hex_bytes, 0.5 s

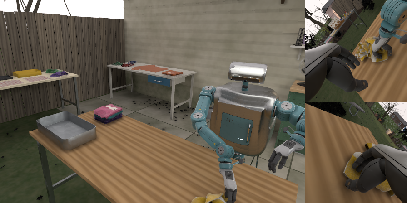R 383 760 734, -1 100 -7, -10 -7 -99, 33, tips 15 23 124, 21 70 125, 4 71 125. L 560 563 721, -13 99 -6, 89 14 42, 42, tips 15 -18 124, 21 -75 126, 5 -76 126. Base. Camera 1576, 1 34 94, 100 -2 0

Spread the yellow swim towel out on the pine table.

800800800800800800F3E80C8AF7CB8007897E88007AE7F68008008008008008008EE800800800800800800800800800800800800
